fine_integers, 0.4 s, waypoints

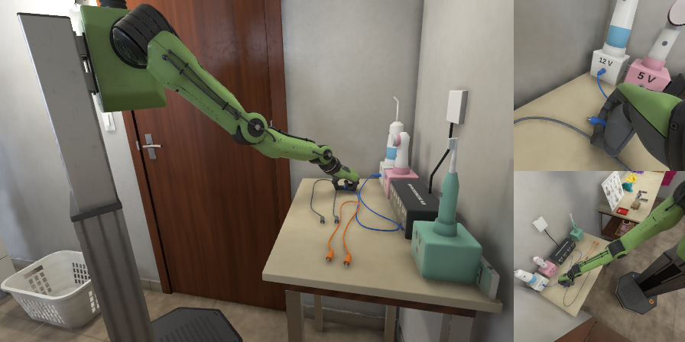R 692 -272 -3, 26 26 -93, 78 -63 4, 1, tips 18 34 106, 19 56 108, 7 44 68, -10 40 61. Base. Camera -115 -851 373, 54 79 -27, 81 -58 -9
69186,-27166,-324,-26709,-12920,-5435,105,1835,3377,10617,1855,5582,10801,675,4381,6805,-1007,4040,6078,0,0,0

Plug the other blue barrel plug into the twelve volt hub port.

69102,-27317,77,-26757,-12982,-5587,0,1836,3979,10316,1953,4899,10455,675,4383,6458,-1007,4141,5730,-2,0,-5
